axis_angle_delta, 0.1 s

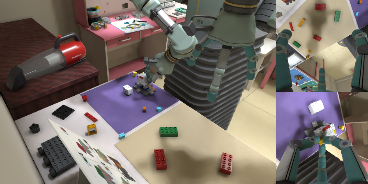R 380 -29 93, 16 -55 -82, -73 -62 28, 11, tips 0 -15 146, 9 5 145, -13 8 147. L 471 324 321, 0 0 -100, 0 -100 0, 142, tips 0 82 147, 71 -41 147, -71 -41 147. Base. Camera 860 542 577, -47 -64 -61, -82 57 2

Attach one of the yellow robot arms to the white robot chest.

right position: 0.0 -0.1 -1.3; rotation: 0.44 0.86 0.26 0.2; gripper: 0.0; thumb: 0.0 0.5 -0.2; index: -0.4 -0.3 -0.2; middle: 0.6 -0.5 -0.3
left position: 0.0 0.0 0.0
base: 0.0 0.0 0.0
